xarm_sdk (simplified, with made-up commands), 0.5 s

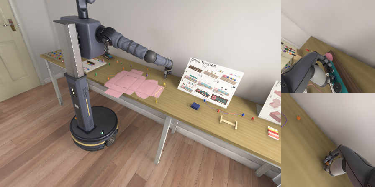R 514 -564 15, 0 0 -100, 97 26 0, 5, tips 15 36 124, 24 53 126, 6 57 126, -10 42 59, -22 40 54. L 556 262 61, 1 0 -100, -38 -92 0, 27, tips 12 -23 124, 24 -64 125, 7 -65 125, -10 -40 66, -22 -39 59. Base. Camera -760 -956 723, 72 37 -59, 51 -86 8
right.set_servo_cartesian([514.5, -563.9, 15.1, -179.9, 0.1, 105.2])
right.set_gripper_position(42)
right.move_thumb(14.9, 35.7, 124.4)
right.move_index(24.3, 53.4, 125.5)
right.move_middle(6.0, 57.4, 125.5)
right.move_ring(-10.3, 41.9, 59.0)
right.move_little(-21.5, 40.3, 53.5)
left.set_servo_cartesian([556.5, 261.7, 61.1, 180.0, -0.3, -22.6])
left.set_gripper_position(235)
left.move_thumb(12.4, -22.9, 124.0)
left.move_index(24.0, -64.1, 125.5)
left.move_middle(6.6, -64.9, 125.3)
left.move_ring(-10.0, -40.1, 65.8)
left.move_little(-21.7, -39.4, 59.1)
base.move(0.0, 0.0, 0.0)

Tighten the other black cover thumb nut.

right.set_servo_cartesian([514.9, -564.0, 14.7, -179.8, 0.1, 105.2])
right.set_gripper_position(0)
right.move_thumb(15.7, 42.6, 122.5)
right.move_index(23.1, 50.5, 124.5)
right.move_middle(5.7, 53.4, 123.5)
right.move_ring(-9.6, 41.3, 59.7)
right.move_little(-21.1, 40.2, 53.4)
left.set_servo_cartesian([556.9, 261.2, 59.3, 179.9, -0.2, -23.1])
left.set_gripper_position(20)
left.move_thumb(15.8, -40.0, 120.7)
left.move_index(22.7, -57.4, 123.4)
left.move_middle(5.8, -57.6, 122.5)
left.move_ring(-10.0, -40.1, 60.8)
left.move_little(-20.0, -40.0, 54.6)
